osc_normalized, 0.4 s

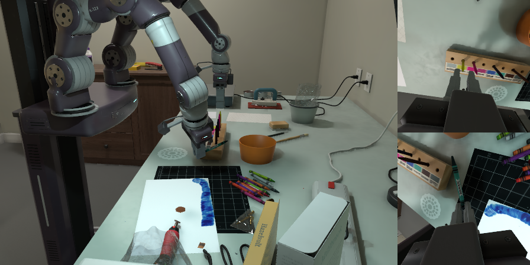R 422 -175 69, 1 44 -90, 57 -74 -36, 7. L 460 144 130, 0 0 -100, 0 -100 0, 18. Base. Camera 539 -1031 442, -13 93 -34, 99 13 -1

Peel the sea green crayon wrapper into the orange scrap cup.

[-0.090, 0.128, 0.030, 0.134, -0.198, 0.388, 0.87, -0.164, -0.277, 0.139, -0.406, 0.004, 0.002, 0.49, 0.000, 0.000, 0.000]
